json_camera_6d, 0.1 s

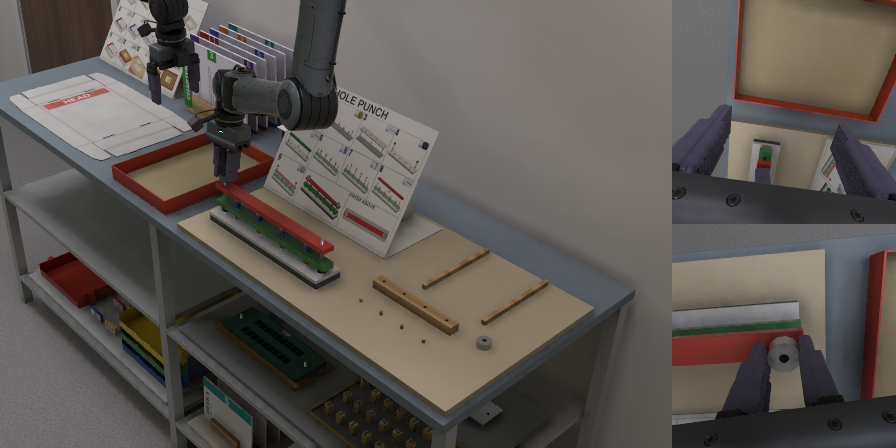R -250 -115 2085, -11 89 44, -75 -36 55, 29. L -375 -308 2145, -2 85 53, 74 -34 57, 94. Base. Camera 1145, 2 -85 -53
{"right": {"position": [-0.250, -0.115, 2.085], "rotation": [-0.652, 0.265, -0.710, -0.750, -0.362, 0.554], "gripper": 0.029}, "left": {"position": [-0.375, -0.308, 2.145], "rotation": [-0.669, -0.404, 0.625, 0.743, -0.342, 0.574], "gripper": 0.094}, "base": [0.000, 0.000, 0.000]}

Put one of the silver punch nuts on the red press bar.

{"right": {"position": [-0.252, -0.113, 2.084], "rotation": [-0.662, 0.293, -0.689, -0.744, -0.364, 0.560], "gripper": 0.000}, "left": {"position": [-0.375, -0.308, 2.145], "rotation": [-0.669, -0.404, 0.625, 0.743, -0.343, 0.574], "gripper": 0.094}, "base": [0.000, 0.000, 0.000]}
